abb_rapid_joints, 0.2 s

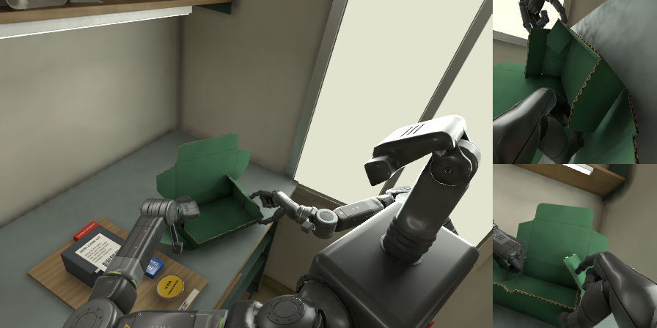R joints 41 57 -78 133 -38 -52 118, 424 -92 929, 58 53 -62, 76 -7 65, 48, tips 13 4 123, 15 90 124, 6 43 74, -10 40 66, -22 39 60. L joints 62 45 -68 96 81 -45 -62, 542 123 881, 54 -3 -84, 5 100 -1, 0, tips 18 -37 105, 19 -51 108, 7 -45 63, -10 -43 56, -22 -42 50. Torso joints 289. Base. Camera -60 448 1621, 59 -56 -58, -60 -79 14
T_ROB_R: MoveAbsJ [40.6,56.6,-78.5,132.5,-38.5,-52.1,118.5], vmax, fine, tool0;
T_ROB_R: g_MoveTo 47.8;
T_ROB_R: Set_thumb [12.9,3.7,123.4];
T_ROB_R: Set_index [15.3,89.8,123.6];
T_ROB_R: Set_middle [6.3,43.4,74.3];
T_ROB_R: Set_ring [-10.1,40.2,65.9];
T_ROB_R: Set_little [-21.5,38.9,59.8];
T_ROB_L: MoveAbsJ [61.7,45.0,-67.8,96.2,80.5,-44.8,-62.1], vmax, fine, tool0;
T_ROB_L: g_MoveTo 0.0;
T_ROB_L: Set_thumb [18.3,-37.3,105.5];
T_ROB_L: Set_index [19.2,-51.1,107.7];
T_ROB_L: Set_middle [6.6,-44.6,62.7];
T_ROB_L: Set_ring [-9.8,-42.8,55.8];
T_ROB_L: Set_little [-21.9,-41.8,50.4];
Set_torso [289.5];
Set_base [0.0,0.0,0.0];

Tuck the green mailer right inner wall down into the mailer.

T_ROB_R: MoveAbsJ [47.1,55.9,-78.4,132.0,-23.3,-52.0,112.2], vmax, fine, tool0;
T_ROB_R: g_MoveTo 46.3;
T_ROB_R: Set_thumb [13.2,4.0,123.6];
T_ROB_R: Set_index [16.2,88.5,123.9];
T_ROB_R: Set_middle [6.8,43.9,74.0];
T_ROB_R: Set_ring [-10.2,40.4,65.9];
T_ROB_R: Set_little [-21.3,38.9,59.8];
T_ROB_L: MoveAbsJ [61.1,44.5,-68.3,95.1,80.6,-44.6,-62.9], vmax, fine, tool0;
T_ROB_L: Set_thumb [21.5,-61.3,89.0];
T_ROB_L: Set_index [25.3,-29.0,88.3];
T_ROB_L: Set_middle [6.6,-44.6,62.6];
T_ROB_L: Set_ring [-9.9,-43.0,55.8];
T_ROB_L: Set_little [-21.5,-41.9,50.3];
